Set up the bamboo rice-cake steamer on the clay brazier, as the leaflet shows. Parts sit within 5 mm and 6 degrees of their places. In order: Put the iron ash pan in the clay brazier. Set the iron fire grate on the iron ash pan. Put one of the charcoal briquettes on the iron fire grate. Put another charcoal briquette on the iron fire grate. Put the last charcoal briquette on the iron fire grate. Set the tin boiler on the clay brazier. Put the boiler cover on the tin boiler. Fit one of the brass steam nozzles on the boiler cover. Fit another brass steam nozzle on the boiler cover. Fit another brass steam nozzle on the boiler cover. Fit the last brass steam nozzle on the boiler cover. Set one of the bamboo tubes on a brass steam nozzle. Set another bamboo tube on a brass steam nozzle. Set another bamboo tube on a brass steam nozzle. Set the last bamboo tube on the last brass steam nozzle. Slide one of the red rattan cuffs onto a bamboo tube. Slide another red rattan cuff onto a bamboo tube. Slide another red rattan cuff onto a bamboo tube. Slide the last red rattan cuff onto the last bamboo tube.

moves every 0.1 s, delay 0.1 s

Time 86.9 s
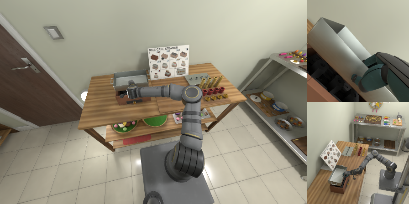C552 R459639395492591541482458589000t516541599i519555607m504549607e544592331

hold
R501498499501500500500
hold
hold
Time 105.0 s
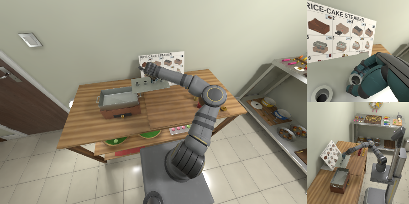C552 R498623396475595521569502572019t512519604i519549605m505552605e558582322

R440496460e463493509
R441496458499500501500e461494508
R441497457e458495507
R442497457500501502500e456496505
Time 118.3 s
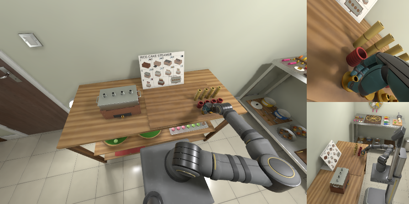C552 R598668360500600500510500599010t513526604i520549605m505549605e594602258

R487464507500498500500e498487502
R474462514500496500500
R460464521499494500500t501509497i499495498
R449470527499493500500t501510497i499494498m500495498
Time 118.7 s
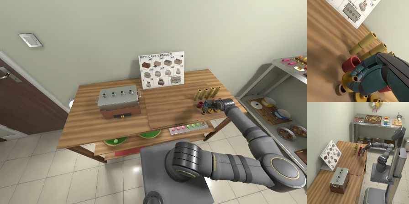C552 R595658362500600501508499600010t513526604i520549606m505549605e594598259

R442475530500491500500t501511497m500494498e499486533
R439480532500491500500e498489538
R438484532500491501500
R437485533500491501500
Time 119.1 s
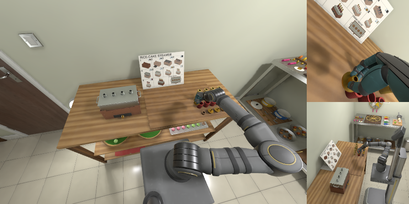C552 R578649371500600500499500600010t513526604i520548606m505549605e593593268

R437486532500491500500
R436486532500490500500e488493548
R436487532501490500500e485495549
R436487532501490500500e482497549
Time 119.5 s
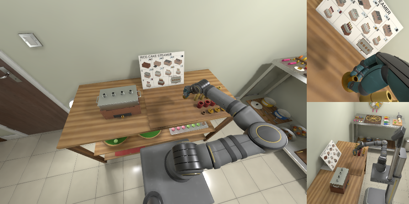C552 R557644382500600499489501599009t513526604i520548606m505548606e591589284

R436486531501491500500e478497549
R436486529500490500500
R435486527500490501500
R434486524500490501500
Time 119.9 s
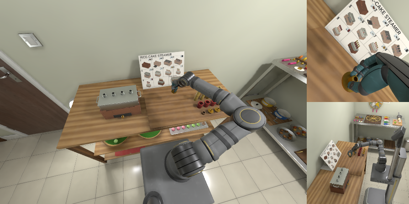C552 R536640392501600500478500598009t513526604i520548606m505548606e584588300

R433485521501490501500e467500540
R432484518501489500500e465501537
R431484514501489500500e463501534
R431484510500489500500e460500532
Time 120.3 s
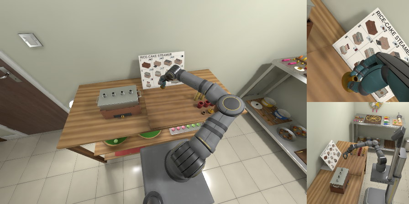C552 R515635400500600500467500594009t513526604i520548606m505548606e574587314

R431483506500488500500e459500528
R431483502500488500500e457500525
R431483498501488501500e458500521
R431482493500488501500e456499518
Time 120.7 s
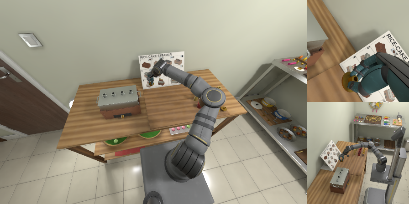C552 R492630402500600500454501589009t513526604i520548606m505548606e560587324

R432482488500488501500e458499514
R433482483500488500500e457498511
R435482478501487500500e459498508
R436482474501487500500e460497505
